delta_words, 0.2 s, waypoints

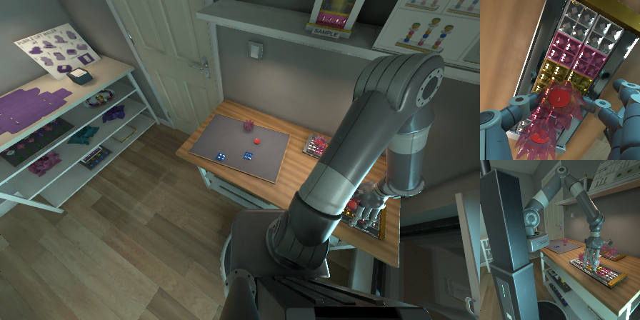R 543 765 225, 1 100 0, -12 0 -99, 58, tips 0 -42 169, 30 94 176, 0 39 169, -30 94 176. Camera 824, 0 85 53, 100 0 0

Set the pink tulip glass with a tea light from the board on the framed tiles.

R down 1 near 1 tipaway 0 open 1t500499503i500500500m500501503r500500500
